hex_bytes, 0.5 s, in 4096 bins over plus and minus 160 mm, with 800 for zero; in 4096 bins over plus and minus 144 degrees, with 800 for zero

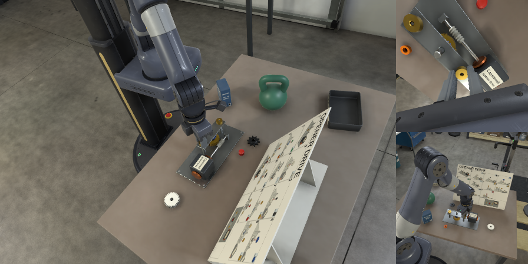R -111 724 540, 0 100 -1, 51 -1 -86, 22. Base. Camera 1541, -13 77 62, 99 17 0

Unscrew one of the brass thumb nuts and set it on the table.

7FA8017E08038004AFFFF800800800
